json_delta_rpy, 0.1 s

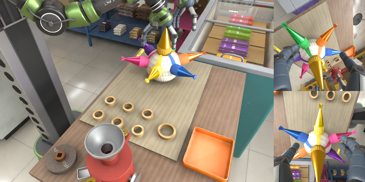R 598 165 251, -3 -1 -100, -98 -17 3, 110, tips 0 -64 146, 12 63 146, -12 63 147. L 650 365 250, 16 -27 -95, 81 -51 28, 110, tips 0 64 145, 12 -63 146, -12 -63 146. Base. Camera 858 -540 688, -34 64 -69, 90 44 -3

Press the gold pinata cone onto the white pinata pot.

{"right": {"position": {"x": -0.3, "y": -11.2, "z": -0.9}}}
